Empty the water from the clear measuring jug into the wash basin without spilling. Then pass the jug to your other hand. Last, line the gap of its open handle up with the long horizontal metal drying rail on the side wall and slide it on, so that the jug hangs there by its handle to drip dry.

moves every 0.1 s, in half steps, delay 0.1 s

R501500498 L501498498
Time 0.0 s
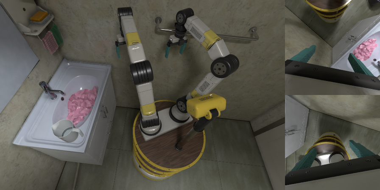C556 R561667451500600500591500541110e610624381 L479667446500600500409500459110e503625365

E510499
E535498
R501498496 E569495
L501500496 E598493
E613492
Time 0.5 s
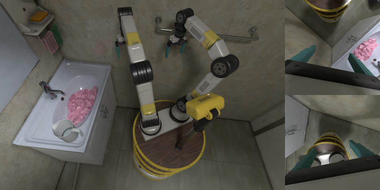C556 R561667451500600500591500541110e610624381 L479667446500600500409500459110e503625365

E609493
E587494
E553496
hold
hold
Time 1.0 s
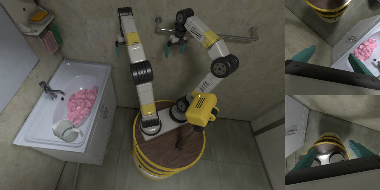C556 R561667451500600500591500541110e610624381 L479667446500600500409500459110e503625365

hold
hold
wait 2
L492506484500496500500
L479516468501492502500
L471524455501488502500
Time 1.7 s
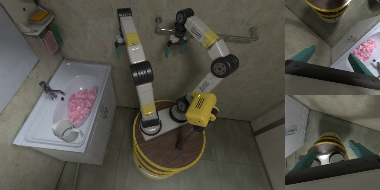C556 R561667451500600500591500541110e610624381 L476669443500600500410500456110e503624362

L465528446501486502500
L456534436501484502500
L452538429501480502500
L450540423502480503500
L450540423502480503500
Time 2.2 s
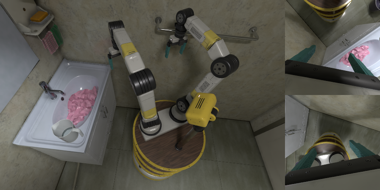C556 R561667451500600500591500541110e610624381 L464679425498600501419499442110e505624346

L448540424501480502500
L448542424501480502500
L448542424502478503500
L450540423500478504500
L450540423499480503500
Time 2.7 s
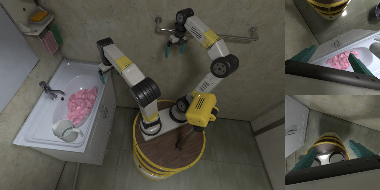C556 R561667451500600500591500541110e610624382 L450691404496600502432499427110e508624335

L448542424501480502500
L448542424501480502500
L448540424500480504500
L448540424500480504500
L450542423502478503460
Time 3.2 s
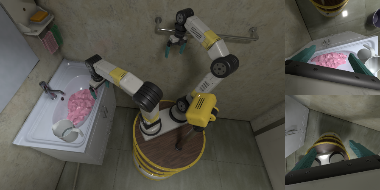C556 R561667451500600500591500541110e610624382 L435703384493600502447498415110e510625331

L450542423501478502460
L450542423499480503460
L448542424500480504500
L448540424500480504462
L449540426502480503500
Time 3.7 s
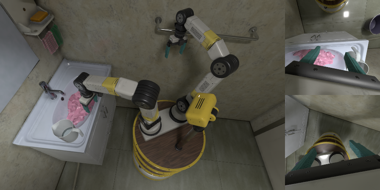C556 R561667451500600500591500541110e610624382 L420715363491600502466499406070e507625335

L449542426502478503500
L451540424500480504500
L453538428499482503500
L459534436499482503500
L464528447499484503500
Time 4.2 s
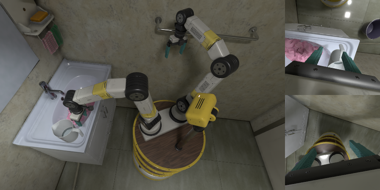C556 R561667451500600500591500541110e610624382 L407726343489599501484499401064e496626346

L473522458501488502500
L481516467501492502500
L491508482499496503500
hold
hold
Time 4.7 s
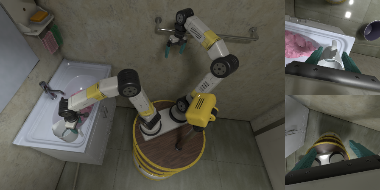C556 R561667451500600500591500541110e610624382 L402730336488599501490499400064e489628351

hold
hold
L503498498
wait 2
L504498500
hold
L502498499
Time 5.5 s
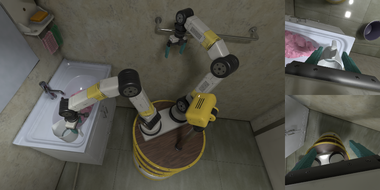C556 R561667451500600500591500541110e610624382 L402730336488599501490499400064e490627351

L501508497
L501524497
L498542497
L497554495
L497562495
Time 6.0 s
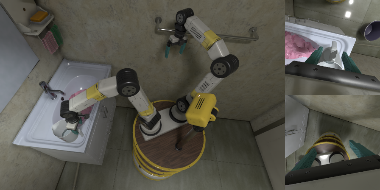C556 R561667451500600500591500541110e610624382 L401737336488599500490499400064e484629354

L496566493
L496564493502500499482e452524526
L497554495
L498542497
L501530497
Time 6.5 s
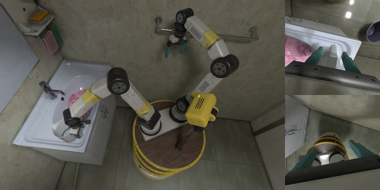C556 R561667451500600500591500541110e610624381 L400754335489599501490500400050e473635359

L502518499
L502506499
hold
hold
L502498499500500500460
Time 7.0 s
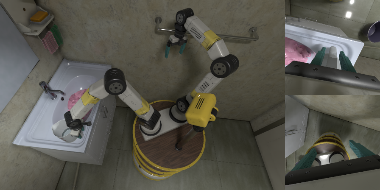C556 R561667451500600500591500541110e610624381 L399758335488599501490500400046e471636360

L502498499500500500460
L502498499501500502460
hold
L502498499500500500500
L503498501500500500468
hold
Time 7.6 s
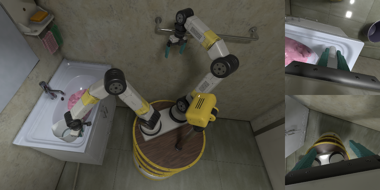C556 R561667451500600500591500541110e610624382 L399758335488599501491500400024e472636360

L502498499500500500500
L502492499
L503484498
L502472499
L502462499
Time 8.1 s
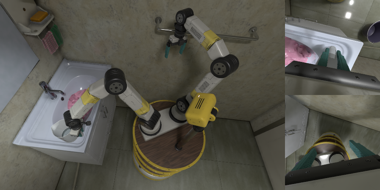C556 R561667451500600500591500541110e610624382 L399755335489599501490500400024e473635360

L502456499
L502458499
L502470499
hold
hold
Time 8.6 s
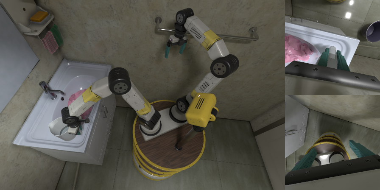C556 R561667450500600500591500541110e610624382 L400747335489599501491500400024e477633358

hold
L502496499500500504500
L501496497500502504500
L500494493500508504500
L500494488499514503500
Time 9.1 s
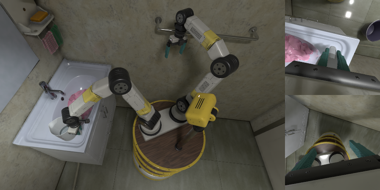C556 R561667451500600500591500541110e610624382 L399747334488599501488500401024e478632357

L497492485501520502500
L494492483501524502500
L486490483499530503500
L483490485499534503500
L478488488499534503500
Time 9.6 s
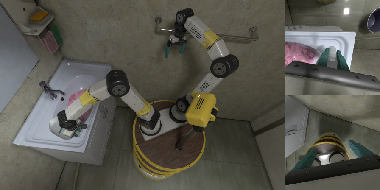C556 R561667451500600500591500541110e610624382 L396746330490599505462500407024e474634355

L474488493500536504500
L468490499500536504500
L465490501499536503500
L461490506499536503500
L459490510502536503500
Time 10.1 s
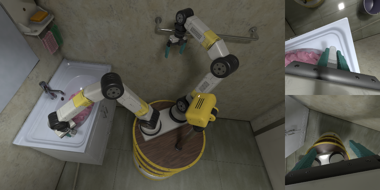C556 R561667451500600500591500541110e610624382 L387744330491599508432500427024e467639354

L457490514502534503500
L453492519499534503500
L450492523499536503500
L449492524501536502500
L448490526498536501500
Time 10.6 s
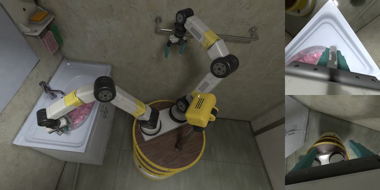C556 R561667451500600500591500541110e610624381 L373742336495599510411500455024e456647354

L449488528494534499500
L450484530490534499500
L452484529488532500500
L455482529486532500500
L456480528483532499500
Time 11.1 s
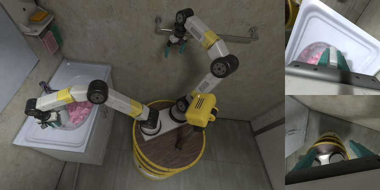C556 R561667451500600500591500541110e610624381 L359739344499600499401499486024e445659359

L458480527481530500500
L461480525481528500500
L466480524479526501500
L470480524478526502500
L475478521477526505500
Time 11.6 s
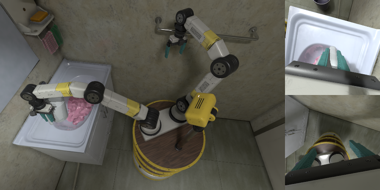C556 R561667451500600500591500541110e610624381 L348735351497597477401500514024e438670367

L480480517476524506500
L486478516474522507500
L489480516475520509500
L494480516475518509500e522492552
L498480516473516510500
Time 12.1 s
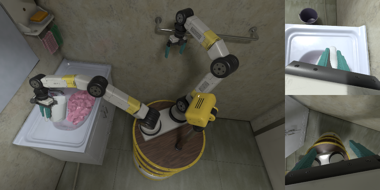C556 R561667450500600500591500541110e610624381 L343730355483587455406499534024e442669380

L504482517476512511500
L506486513481506508500
L507490507484500505500
L506494506489500505500
L506494506495500503500
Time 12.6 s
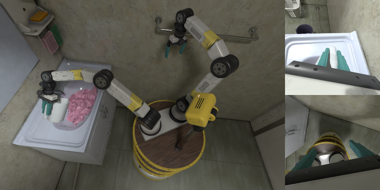C556 R561667451500600500591500541110e610624381 L343728359474576440408499540024e448667390

L506494501500500500500
hold
L503498498502500499500
hold
hold
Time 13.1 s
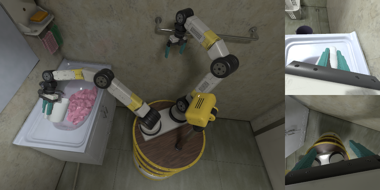C556 R561667450500600500591500541110e610624381 L343728359474575440408500540024e448667390

L505494504496500500500
L507494507489500505500
L509494513485500507500
L510492515484500508500
L510492512484500505500
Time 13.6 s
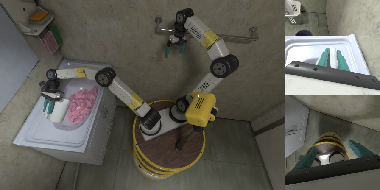C556 R561667451500600500591500541110e610624381 L344727362470567432408499540024e451669397

L510494512484500505500
L509496511487500506500
L509496511489500505500
L508496509491500504500
L505494508493500504500
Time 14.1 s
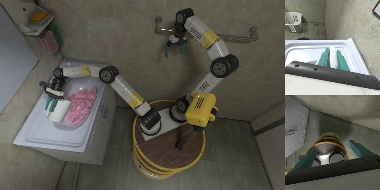C556 R561667451500600500591500541110e610624381 L346727365467556424408500540024e454672404

L507494507493500504500
L507496507492500503500
L507496507492500503500
L507496507493500504500
L507496507495500503500
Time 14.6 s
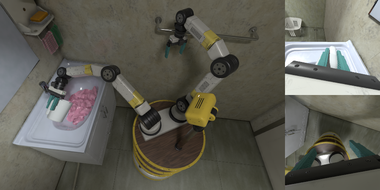C556 R561667451500600500591500541110e610624381 L347726367465549420408500540024e456674408

L507496507494500502500
L507496507492500503500
L508496509492500503500
L508496509493500504500
L507498507493500504500
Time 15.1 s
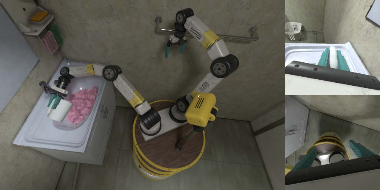C556 R561667451500600500591500541110e610624381 L348726370464543417408500540024e457677412

L507498507492500503500
L507496507492500503500
L507494510493500504500
L507494510493500504500
L508494509492500503500
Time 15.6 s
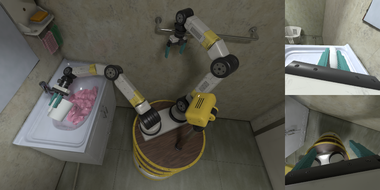C556 R561667451500600500591500541110e610624381 L349726372463536414408500540024e459680416

L507494507492500503500
L507494507493500504500
L508494509493500504500
L508494509492500503500
L507494510492500503500
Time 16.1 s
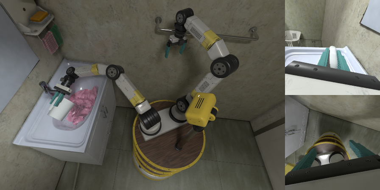C556 R561667451500600500591500541110e610624381 L350725375462528412408500540024e460684419

L507496510493500504500
L508494509493500504500
L508494509492500503500
L508494509492500503500
L508492509492500503500
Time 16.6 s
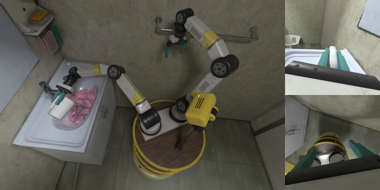C556 R561667451500600500591500541110e610624381 L351725378461521410408500540024e462687422

L508492509493500504500
L507492510493500504500
L507490510492498503500
L509488511491500504500
L509488511491500504500
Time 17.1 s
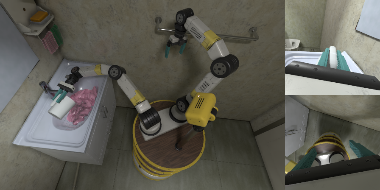C556 R561667451500600500591500541110e610624381 L353723381460513409408500540024e463691425

L510488515489500505500
L511490517489500505500
L510488520487500506500
L510486520485500507500
L512488523484500508500
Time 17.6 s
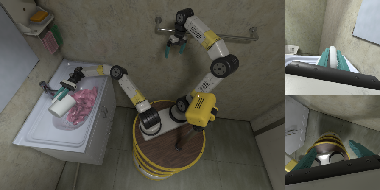C556 R561667451500600500591500541110e610624381 L355720386460500408408500540024e465696428

L516488525484500508500
L515488526484500508500
L514490525484500508500
L513492520485500507500
L510492515489500505500
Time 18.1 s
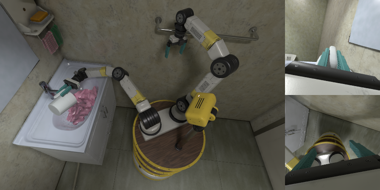C556 R561667451500600500591500541110e610624381 L358718393461484410408500540024e467705432

L507496507
hold
hold
hold
L501496497498500501500
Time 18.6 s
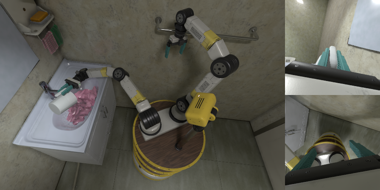C556 R561667451500600500591500541110e610624381 L359718395461482410408500540024e467706432

hold
hold
hold
L503498498
hold
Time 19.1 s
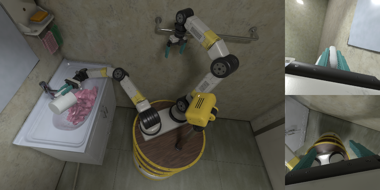C556 R561667451500600500591500541110e610624381 L359717395461481410408500540024e467706432

hold
hold
hold
hold
L502496496
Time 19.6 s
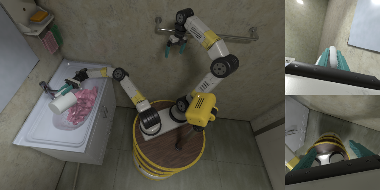C556 R561667451500600500591500541110e610624381 L359717395461481410408500540024e467706432

hold
hold
hold
hold
hold
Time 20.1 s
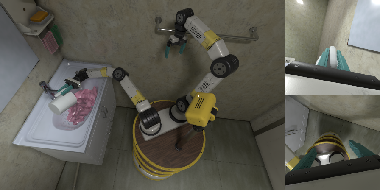C556 R561667451500600500591500541110e610624381 L359717394461481410408500540024e467706432

hold
hold
hold
hold
hold
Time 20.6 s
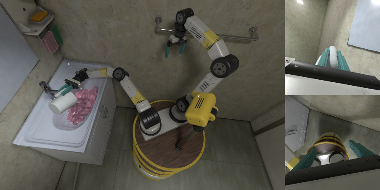C556 R561667451500600500591500541110e610624381 L359717394461481410408500540024e467706432

hold
hold
hold
hold
hold
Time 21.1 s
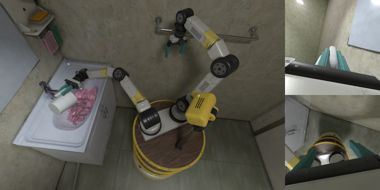C556 R561667451500600500591500541110e610624381 L359717394461481410408500540024e467706432

hold
hold
hold
hold
hold
